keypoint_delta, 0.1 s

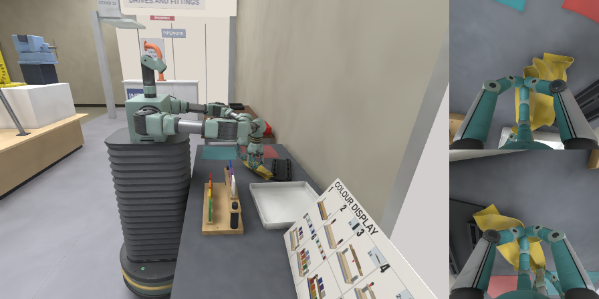R 179 547 1122, 0 100 1, -86 0 51, 2, tips 0 -7 144, 7 5 144, -9 6 143. L 130 555 1265, 0 100 0, 64 0 77, 3, tips 0 8 144, 7 -4 143, -10 -6 143. Base. Camera 617, 1 37 93, 100 -1 0

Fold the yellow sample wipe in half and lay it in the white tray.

R505458503505501499496501502t500514491i482488487m516490489 L514458507497501496502501504t500486492i484509488m516509489 B500500500
